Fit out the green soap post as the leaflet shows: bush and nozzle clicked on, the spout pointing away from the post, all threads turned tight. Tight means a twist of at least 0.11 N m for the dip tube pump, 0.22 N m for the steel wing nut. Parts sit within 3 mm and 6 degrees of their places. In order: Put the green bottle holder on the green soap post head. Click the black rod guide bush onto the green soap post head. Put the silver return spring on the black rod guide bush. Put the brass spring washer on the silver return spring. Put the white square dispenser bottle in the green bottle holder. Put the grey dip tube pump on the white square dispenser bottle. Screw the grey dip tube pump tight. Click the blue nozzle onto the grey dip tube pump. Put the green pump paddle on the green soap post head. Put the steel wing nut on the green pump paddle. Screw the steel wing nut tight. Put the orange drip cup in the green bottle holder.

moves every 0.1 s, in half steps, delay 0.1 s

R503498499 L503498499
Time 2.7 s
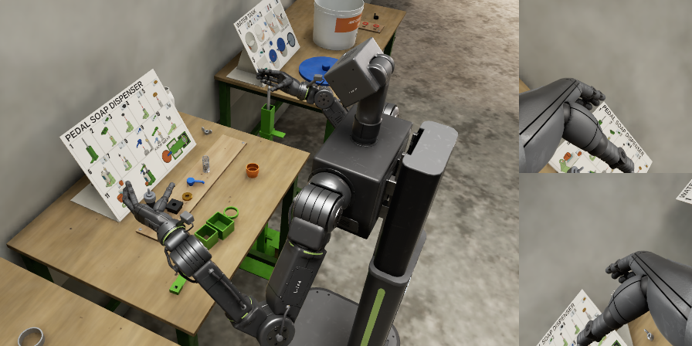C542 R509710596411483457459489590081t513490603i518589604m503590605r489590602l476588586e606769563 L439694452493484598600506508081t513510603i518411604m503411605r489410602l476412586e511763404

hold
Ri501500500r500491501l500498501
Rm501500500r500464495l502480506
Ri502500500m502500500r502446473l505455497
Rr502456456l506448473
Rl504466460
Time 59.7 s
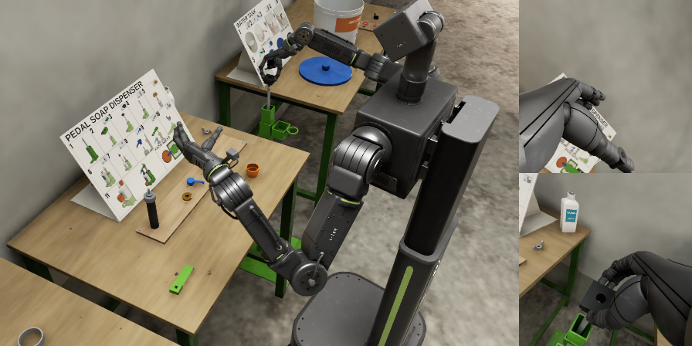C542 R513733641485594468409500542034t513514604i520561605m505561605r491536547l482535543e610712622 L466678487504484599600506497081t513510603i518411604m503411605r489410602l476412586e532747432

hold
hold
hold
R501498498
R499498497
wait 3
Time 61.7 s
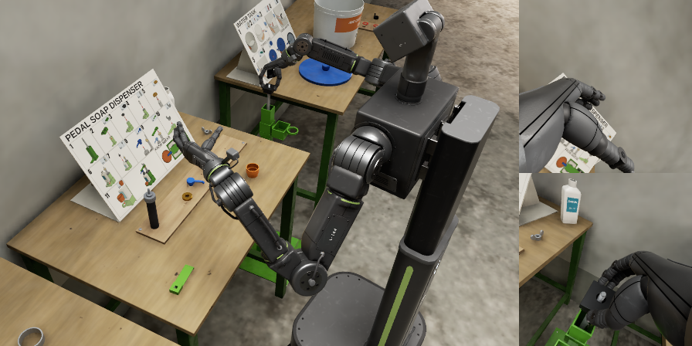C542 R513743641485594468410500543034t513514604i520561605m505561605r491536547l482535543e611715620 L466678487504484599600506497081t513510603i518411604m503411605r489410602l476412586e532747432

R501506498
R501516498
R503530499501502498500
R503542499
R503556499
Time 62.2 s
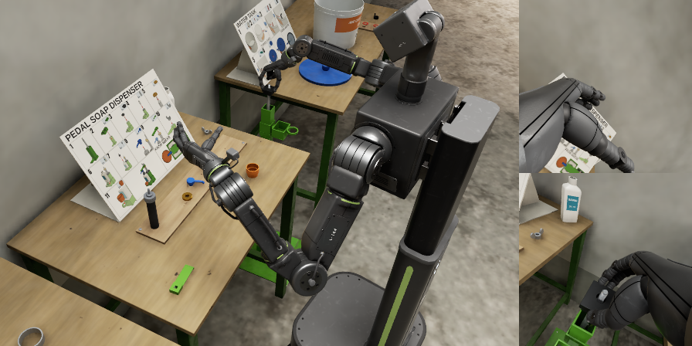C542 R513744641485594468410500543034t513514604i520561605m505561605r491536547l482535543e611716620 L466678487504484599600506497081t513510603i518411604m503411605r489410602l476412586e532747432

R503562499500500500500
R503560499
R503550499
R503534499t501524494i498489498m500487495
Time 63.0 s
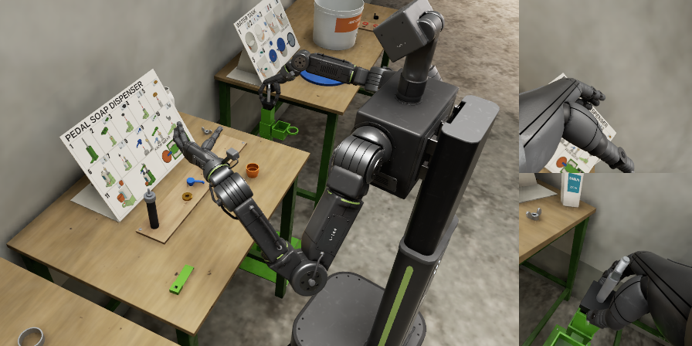C542 R513759641485594469410501543035t513514604i519561605m506561605r491536547l482535543e610721617 L466678487504484599600506497081t513510603i518411604m503411605r489410602l476412586e532747432

R501500498499500497500
R501500498497500494500
R500500500496500491500
R500500500496502491500
R502504501497508494500
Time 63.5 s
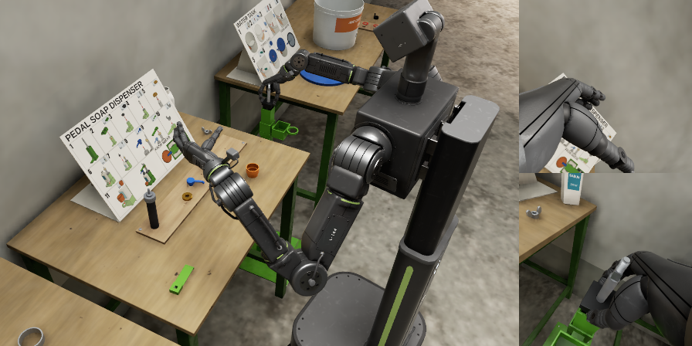C542 R513759641488594467410503543035t513514604i519561605m506561605r491536547l482535543e609721617 L466678487504484599600506497081t513510603i518411604m503411605r489410602l476412586e532747432

R503506499499512497500
R503506499500506500500
R502504497500494500500
R500504496500482500500
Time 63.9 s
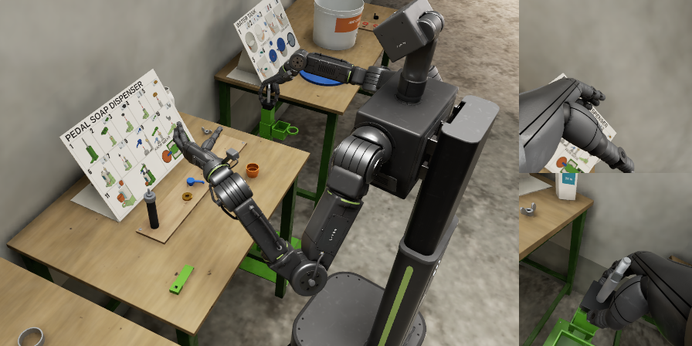C542 R513760641489594467412506547035t513514604i519561605m506561605r491536547l482535543e608721617 L466678487504484599600506497081t513510603i518411604m503411605r489410602l476412586e532747432

R500502496500478500500
R499500497501482503500
R500500500503490506500
R500500500502502508500
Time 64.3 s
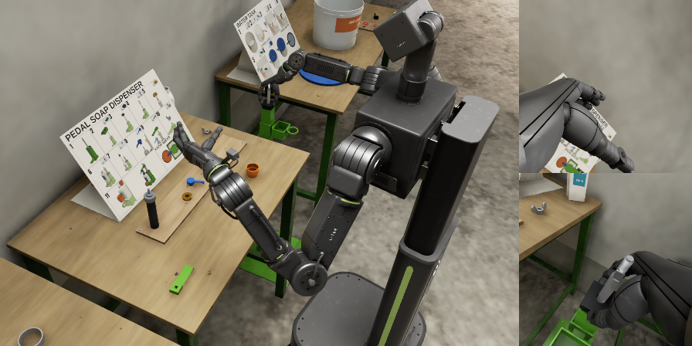C542 R513760640492594466408506539035t512514604i519561605m506561605r491536547l482535543e606721617 L466678487504484599600506497081t513510603i518411604m503411605r489410602l476412586e532747432

R502500501503516506500e516502504
R502500501503524504500
R502500501501526503500
R503500499501512503500
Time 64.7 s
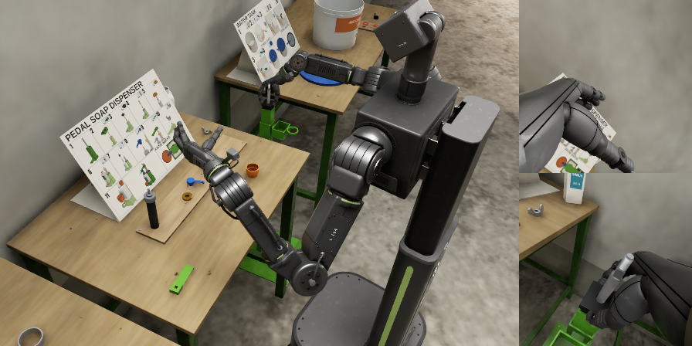C542 R513761641487594468410502543035t513513604i519560605m506560605r491536547l482535543e609721617 L466678487504484599600506497081t513510603i518411604m503411605r489410602l476412586e532747432

R503500499501494503500i499491498m499488496
R504504497501488503500
R505506498
R505504498
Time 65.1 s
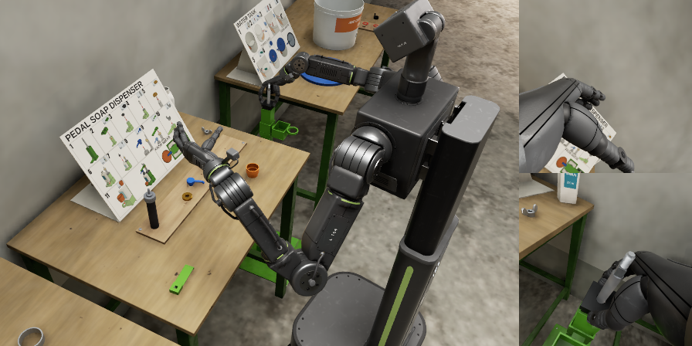C542 R513761641485594469411501545035t512513604i519560605m506560605r491536547l482535543e610721617 L466678487504484599600506497081t513510603i518411604m503411605r489410602l476412586e532747432

hold
hold
hold
R503506499
R503512499
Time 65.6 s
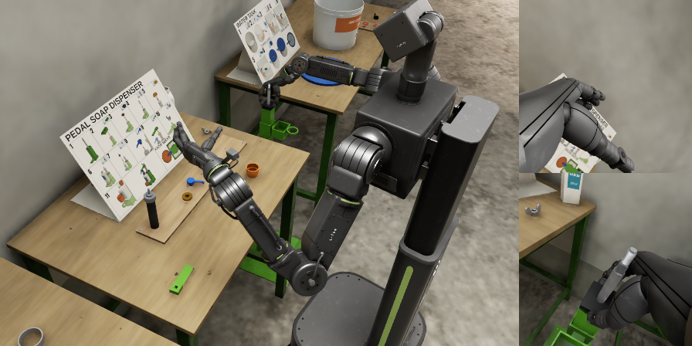C542 R513762640485594468410501543035t512513604i519561605m506560605r491536547l482535543e610722617 L466678487504484599600506497081t513510603i518411604m503411605r489410602l476412586e532747432

hold
hold
hold
Rt503529492i499488497m499485494
R503502499t504541484i498481494m499479490
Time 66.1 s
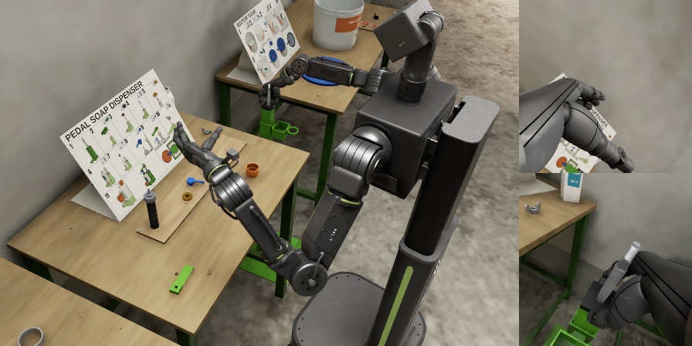C542 R513763641485594468410500543034t512514604i519560605m505560605r491536547l482535543e610722616 L466678487504484599600506497081t513510603i518411604m503411605r489410602l476412586e532747432

R503506499t505542483i498480494
R503510499t505543482i498479494m499477490
R503516499
R503520499
R502524497
R502528497
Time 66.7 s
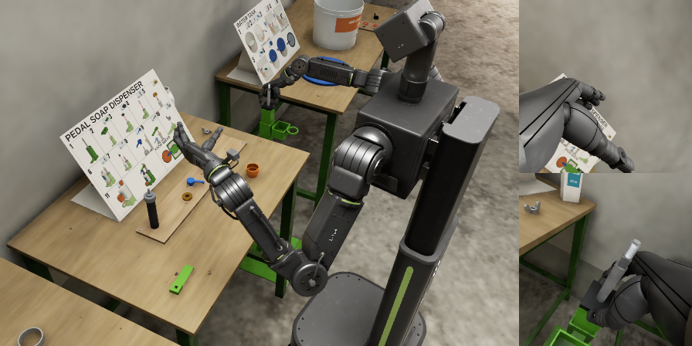C542 R513763641485594468410500543033t513514604i520560605m507560605r491536547l482535543e610722616 L466678486504484599600506497081t513510603i518411604m503411605r489410602l476412586e532747432

R501532498i498478492m498478491
R501534498
R502534497
R502532497
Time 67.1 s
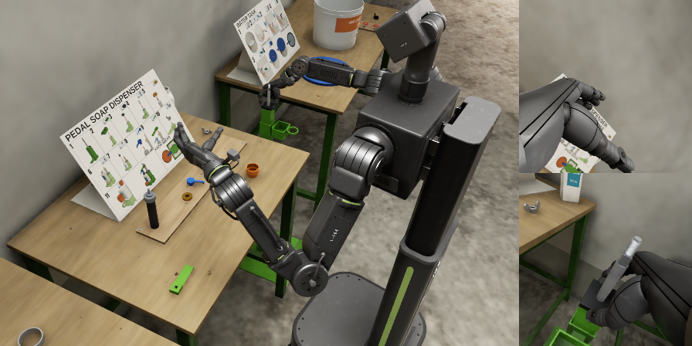C542 R513764641484594469410499543033t514514604i521560605m508560604r491536547l482535543e609723616 L466678486504484599600506497081t513510603i518411604m503411605r489410602l476412586e532747432

R502524497
R502516497
R502510497
R503502495
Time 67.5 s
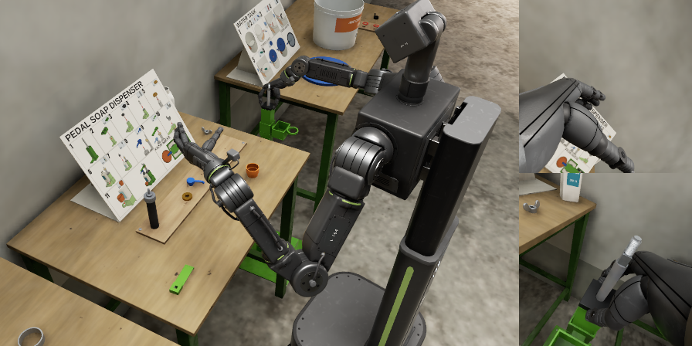C542 R513764641484594468410500544033t514514604i521560605m509560604r491536547l482535543e609723616 L466678486504484599600506497081t513510603i518411604m503411605r489410602l476412586e532747432

R503496495
R503490495
R503490495
hold
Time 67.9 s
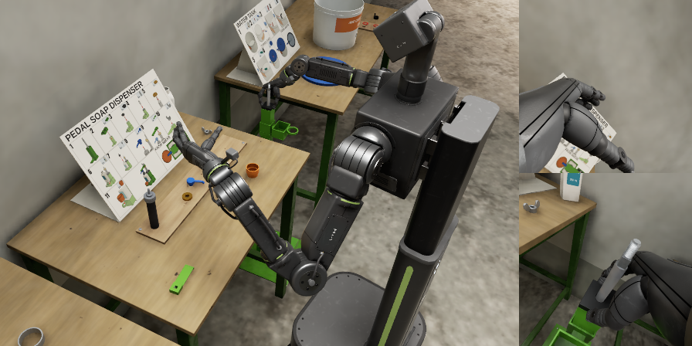C542 R513764641486594468410501544033t514514605i521560605m508560605r491536547l482535543e610723616 L465678487504484599600506497081t513510603i518411604m503411605r489410602l476412586e532747432

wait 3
Rt502524494i498489497m497488496
Rt501500500i500499500m500499500
Rt500499500i500501500m501501500
Rt500498500i500501500m501501500
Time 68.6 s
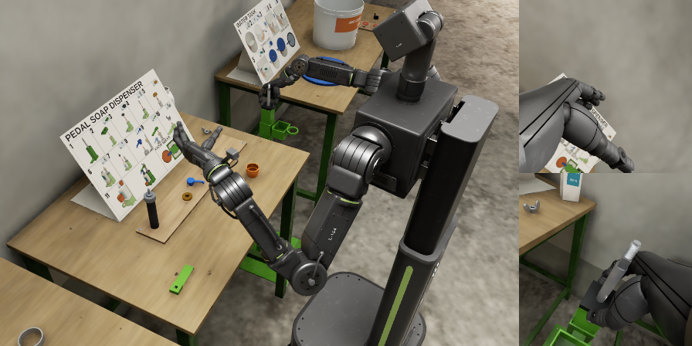C542 R513763641485594468410501544034t513514604i521561605m507561605r491536547l482535543e610722616 L466678487504484599600506497081t513510603i518411604m503411605r489410602l476412586e532747432

Rt500498500i500501500m501501500
R501496498t500498500i500501500m500501500
Rt500494500i500508500m499507500r500500501l500499503
Rt500491499i499515499m499514499r500498505
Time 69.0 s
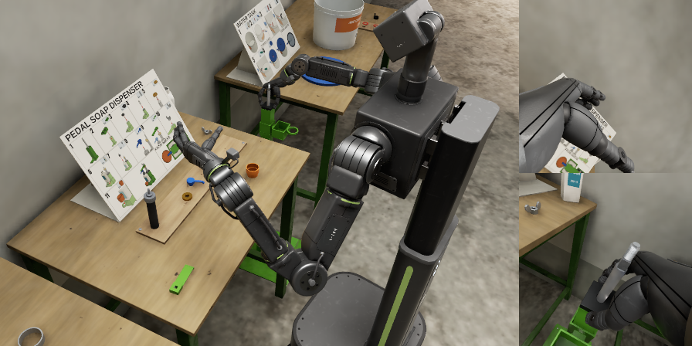C542 R513763640485594468410501543040t513511605i521564605m509564606r491536547l482535543e610722616 L466678487504484599600506497081t513510603i518411604m503411605r489410602l476412586e532747432

Rt500494500i499511500m498510500r500499504l501498505
Ri499503500m498504500l500500503
Rt500501500r500500502l500500502
Rl500500501
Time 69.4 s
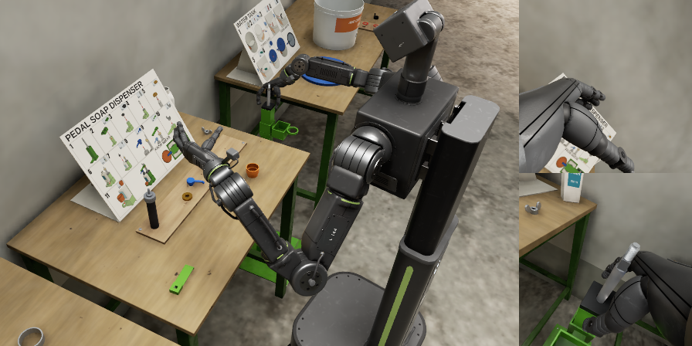C542 R513763640485594468410501543059t513504604i520576605m507575605r491535551l482533547e610722616 L466678487504484599600506497081t513510603i518411604m503411605r489410602l476412586e532747432

R503488502r500500502l501500501
R506472510
R509450517r500500502l501500501
R510432519
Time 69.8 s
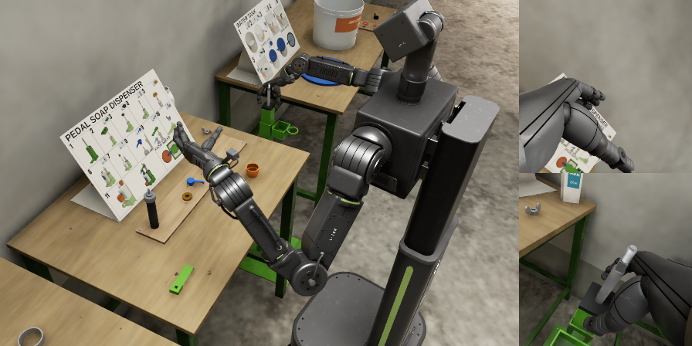C542 R514761641485594468410501543056t513505604i520574605m506574605r491535553l482534548e610722617 L466678487504484599600506497081t513510603i518411604m503411605r489410602l476412586e532747432

R509414517501500503500
R508400511502502505500l500499501
R506386506502506508500r500499501
R504372500502506508500e512456520
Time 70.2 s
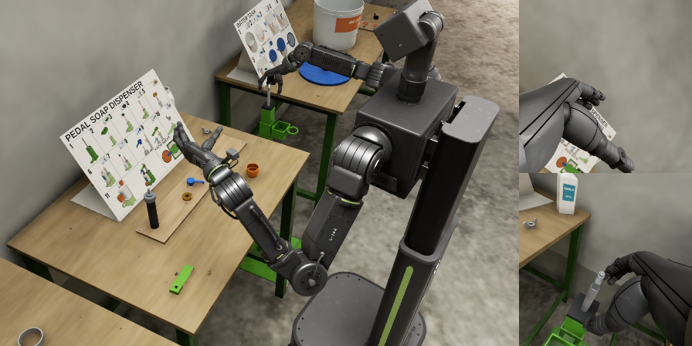C542 R515749644484594469410499544056t513505604i520574605m506574605r491534555l482533549e611717619 L466678487504484599600506497081t513510603i518411604m503411605r489410602l476412586e532747432

R504366489501508510500
R507366472503508511500
R510382446502508513500
R511408415502508513500
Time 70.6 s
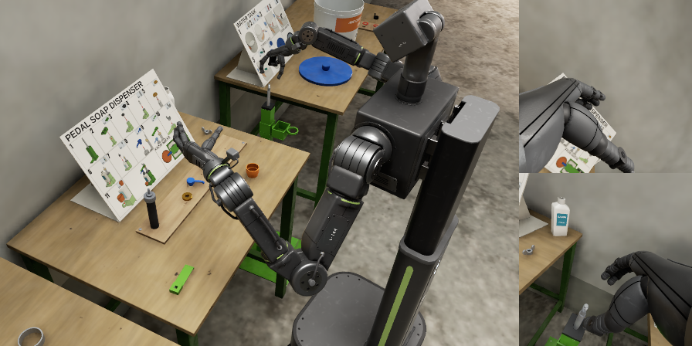C542 R515728643478593471412494548056t513505604i520574605m506574605r491533555l482533550e614710623 L466678487504484599600506497081t513510603i518411604m503411605r489410602l476412586e532747432

R514444389502508513500
R514484373502508513500
R515528378502508513500
R513568395500508512500
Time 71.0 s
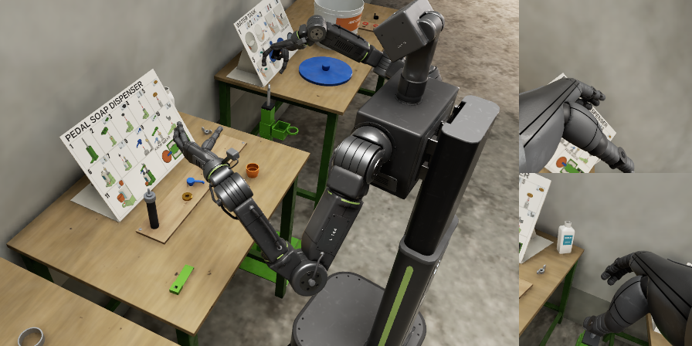C542 R516717630471592474415488551056t513505604i520574605m506574605r491533555l482533550e619710623 L466678487504484599600506497081t513510603i518411604m503411605r489410602l476412586e532747432

R510596425500506512500
R506608456499506511500
R505600478500504509500
R506580490
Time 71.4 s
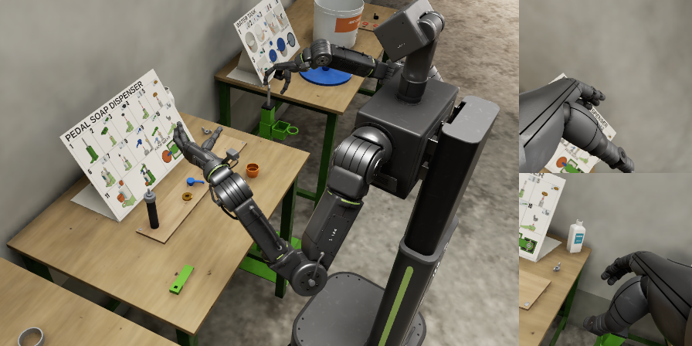C542 R517729614463590477419481556056t513505604i520574605m506574605r491533555l482533550e624718620 L466678487504484599600506497081t513510603i518411604m503411605r489410602l476412586e532747432

R505552496501502503500
hold
R501510498
hold
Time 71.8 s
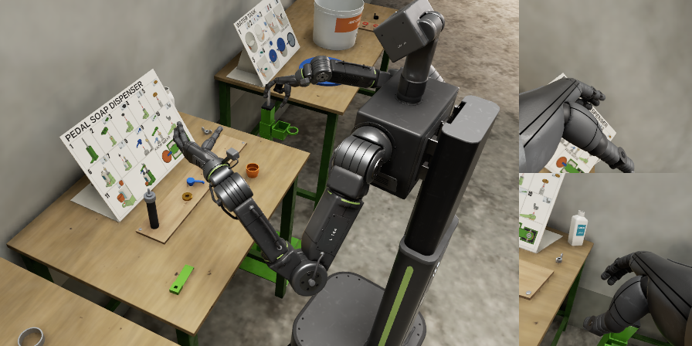C542 R518740613460589478420479557056t513505604i520574605m506574605r491533555l482533550e627723617 L466678487504484599600506497081t513510603i518411604m503411605r489410602l476412586e532747432

hold
hold
B500501500
B499507500
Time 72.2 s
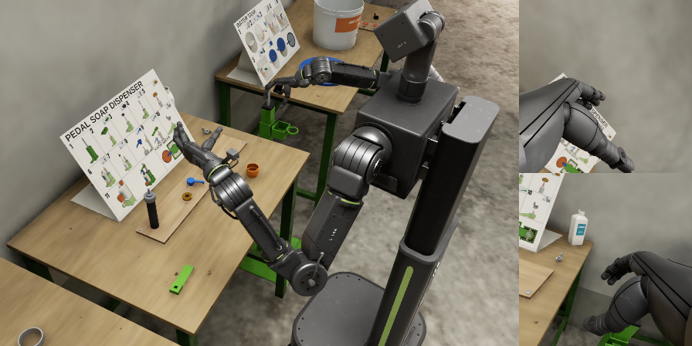C542 R517740613460589478420479557056t513505604i520574605m506574605r491533555l482533550e627723617 L466678487504484599600506497081t513510603i518411604m503411605r489410602l476412586e532747432

B497519500
R500498496 B495533499
B494545499
B492554500
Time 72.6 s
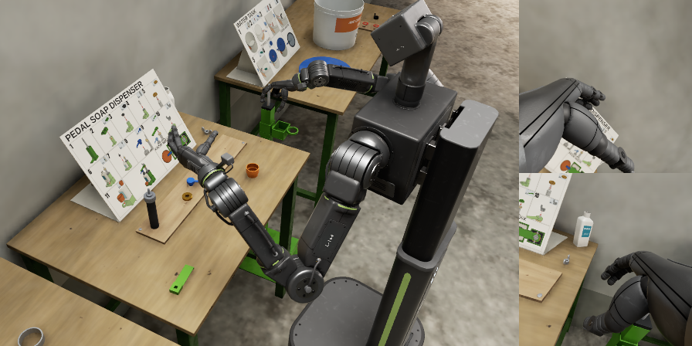C542 R514741605460589478421479557056t513505604i520574605m506574605r491533555l482533550e624723611 L462678479504484599600506497081t513510603i518411604m503411605r489410602l476412586e529747425

B491559500
B491560499
B492557499
B493551499
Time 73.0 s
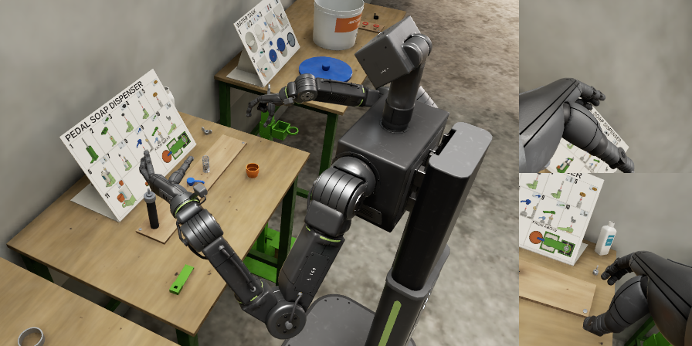C542 R501740582460589478421479557056t513505604i520574605m506574605r491533555l482533550e613723589 L449678456504484599600506497081t513510603i518411604m503411605r489410602l476412586e517747404

B494541499
B496529500
B498515500
hold
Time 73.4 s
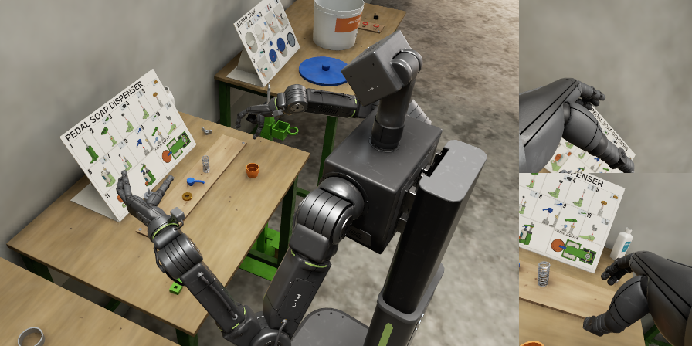C542 R494740567461589478421479557056t513505604i520574605m506574605r491533555l482533550e604723573 L441678441504484599600506496081t513510603i518411604m503411605r489410602l476412586e508747388

hold
hold
hold
hold
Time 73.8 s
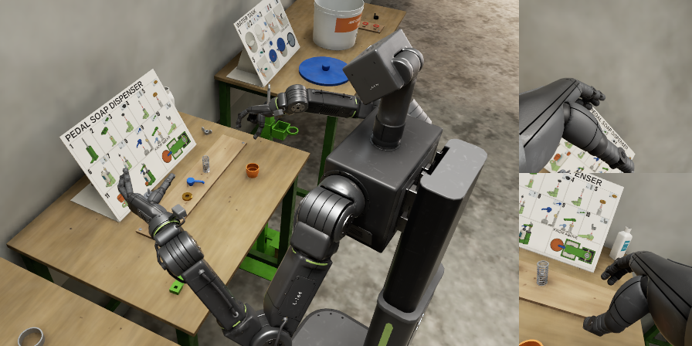C542 R494741569460589478421479557056t513505604i520574605m506574605r491533555l482533550e604723572 L442678443505484599600506496081t513510603i518411604m503411605r489410602l476412586e508747387

hold
hold
hold
hold
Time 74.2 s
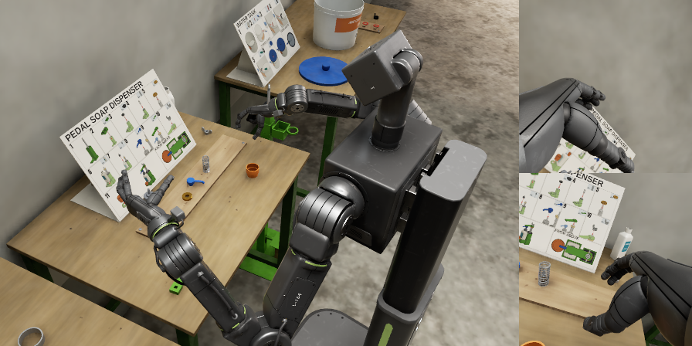C542 R494740568460589478421479557056t513505604i520574605m506574605r491533555l482533550e604723572 L441678442505484599600506496081t513510603i518411604m503411605r489410602l476412586e508747387

hold
R499498497t500502500
R489500491498502499500t500506500i500495500m500495500
R474502485496504495500
R448506474490508492500t500505500i500495500m500495500
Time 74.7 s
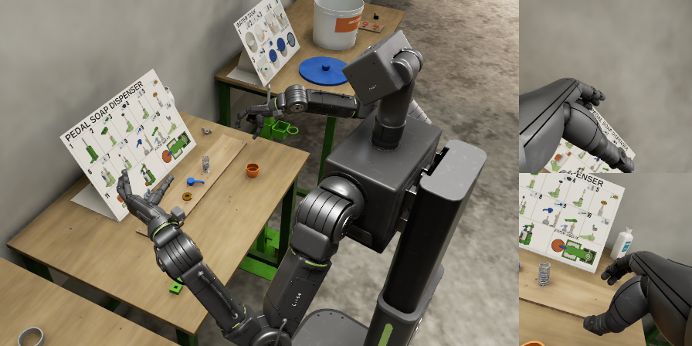C542 R494740568460589478421479557055t513506604i520574605m506574605r491533555l482533550e603723572 L442678442505484599600506496081t513510603i518411604m503411605r489410602l476412586e508747387

R426506464488512489500t500504500i500499500m499498499
R409510454484514487500t500514498i500493499m499493498r500501498l501501499
R402508450484516487500t500503500i500498500m500498500r501500500l501500500
R408508451486514488500t500511498i500493499m500493499r500500498l500500499
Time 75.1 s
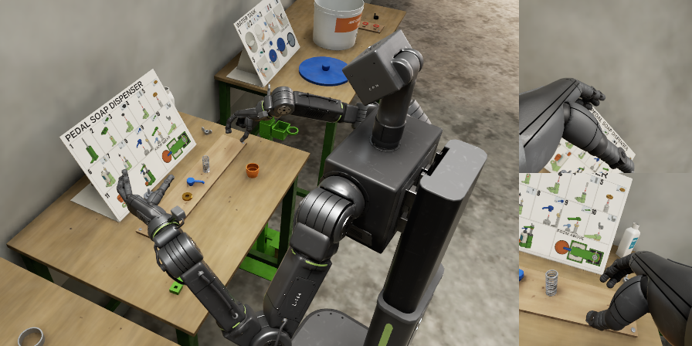C542 R483742563464590474423487563040t513514604i520568605m505567605r491534555l482533550e590727569 L442678442504484599600506496081t513510603i518411604m503411605r489410602l476412586e508747387

R421506456488514489500t500493501i500502500m500502501r500500501l500500501
R439506466491510491500
R456504476494508494500
R476502486
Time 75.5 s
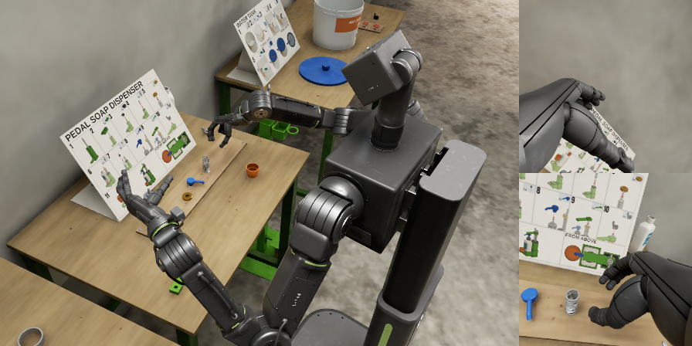C542 R469743555468590470428498569037t513516604i520565605m505565605r492534555l482533550e572728563 L441678442505484599600506496081t513510603i518411604m503411605r489410602l476412586e508747387

R490500492498502499500
hold
hold
hold
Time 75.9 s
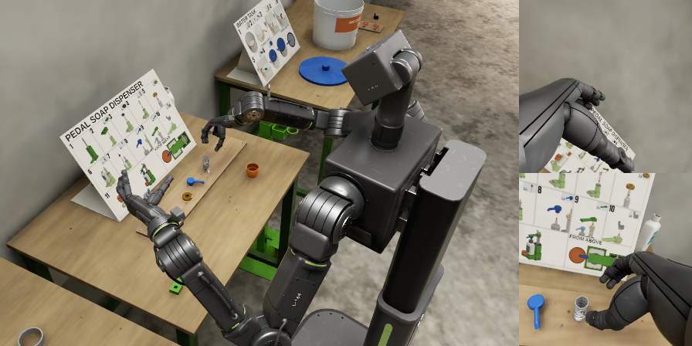C542 R466744554469590469429500570042t513512604i520567605m505567605r492534555l482533550e568727561 L441678442505484599600506496081t513510603i518411604m503411605r489410602l476412586e508747387

hold
R503498502
hold
R504498505
hold
R503500502
hold
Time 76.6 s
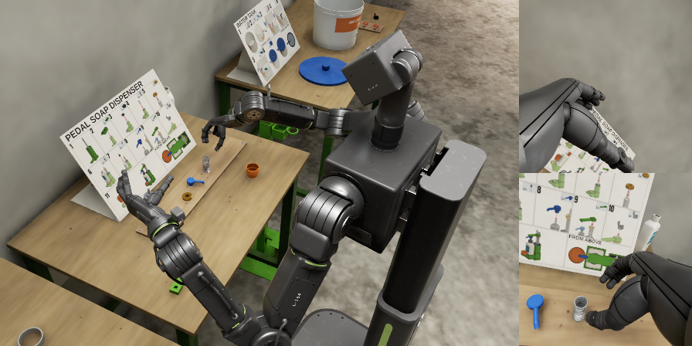C542 R466744554469590469429500570042t513512604i520567605m505567605r492534555l482533550e569727561 L441678442505484599600506496081t513510603i518411604m503411605r489410602l476412586e508747387

hold
R495516493
R489534487
R484552480500502500500
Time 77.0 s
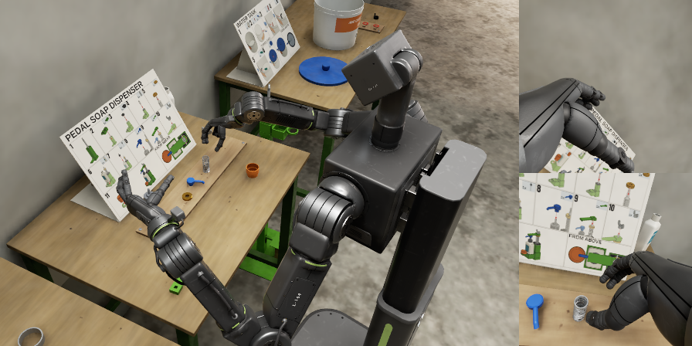C542 R465745554469590469429500570042t513512604i520567605m505567605r492534555l482533550e568728561 L441678442505484599600506496081t513510603i518411604m503411605r489410602l476412586e508747387

R483560477
R482556479e488516480
R486548483
R492530489
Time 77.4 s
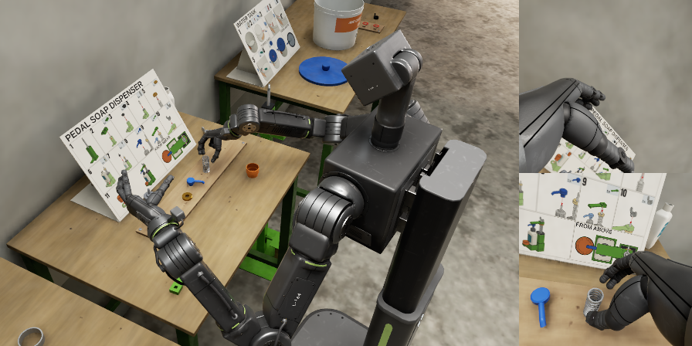C542 R463753551469590469429500571042t513512604i520567605m505567605r492534555l482533550e567731557 L441678442505484599600506496081t513510603i518411604m503411605r489410602l476412586e508747387

hold
hold
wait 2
Rt500506500i500496500m500495500
hold
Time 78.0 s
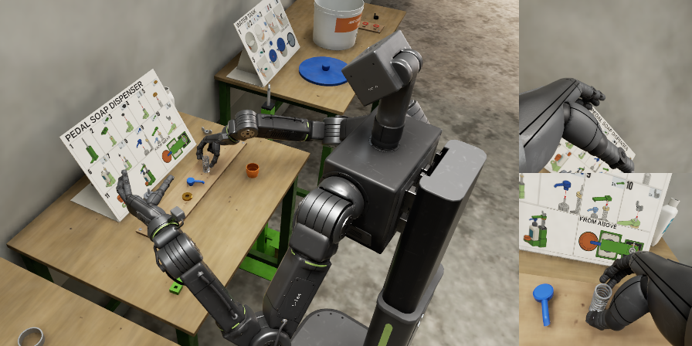C542 R461757549469590469429500571042t513512604i520567605m505567605r492534555l482533550e566732556 L441678442505484599600506496081t513510603i518411604m503411605r489410602l476412586e508747387

Ri500496500m500495500
Rt500504500i500496500m500495500
Rt500504500i500496500m500495500
Ri500496500m500495500
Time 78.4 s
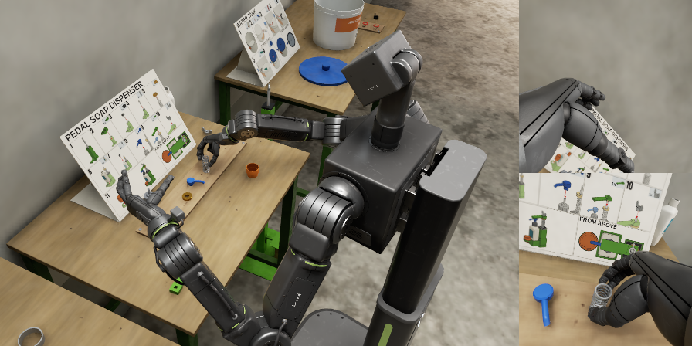C542 R461757549469590469429500571032t513518604i520563605m505562605r492534555l482533550e566732556 L441678442505484599600506496081t513510603i518411604m503411605r489410602l476412586e508747387

Rt500504500i500496500m500495500
Rt500504500i500496500m500495500
Rt500504500i500496500m500495500
Rt499500500i500496501m500499500
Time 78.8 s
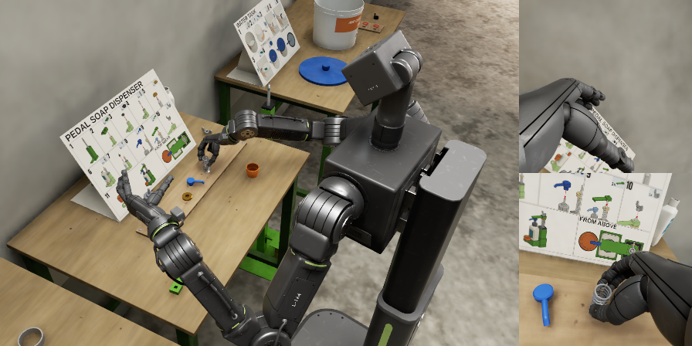C542 R461757549469590469429500571021t513522605i520557605m505555605r492534555l482533550e566732556 L441678442505484599600506496081t513510603i518411604m503411605r489410602l476412586e508747387

hold
Ri500495500
Ri500493500
Rt500502499i500498499m500499499
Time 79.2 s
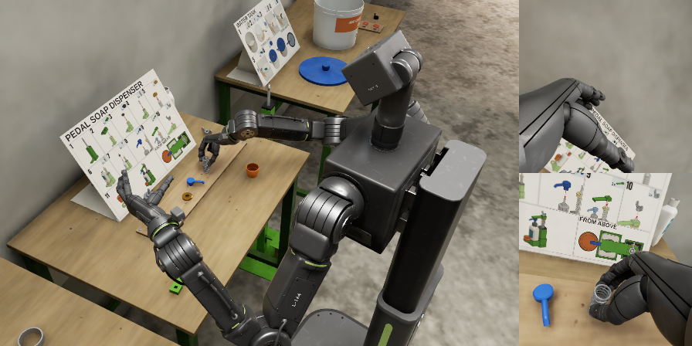C542 R461757549469590469429500571020t513521605i520553606m505554606r492534555l482533550e566732556 L441678442505484599600506496081t513510603i518411604m503411605r489410602l476412586e508747387

Rt501508499i500497499m500497499r500500499l500500499
Rt501513497i499496498m500495498r500500497l500500498
Rt501514496i499494498m500494498l501500498
Rt501509498i499495499m500496499l501500498
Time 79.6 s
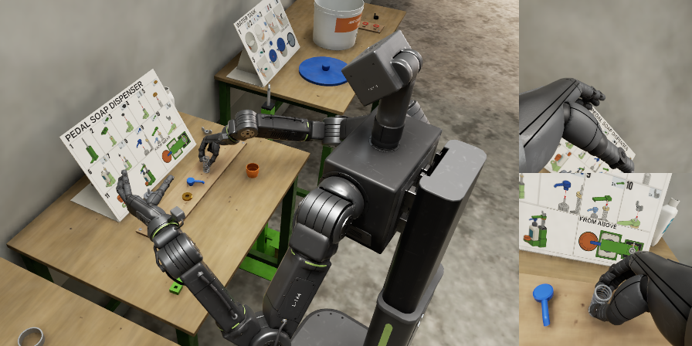C542 R461757549469590469429500571017t513523605i520552606m505553605r492534554l482533550e566732556 L441678442505484599600506496081t513510603i518411604m503411605r489410602l476412586e508747387

R503488499i499495498r500500498l501500498
R503470499t501508498r500500498
R502448501r500500498l500500498
R502430501
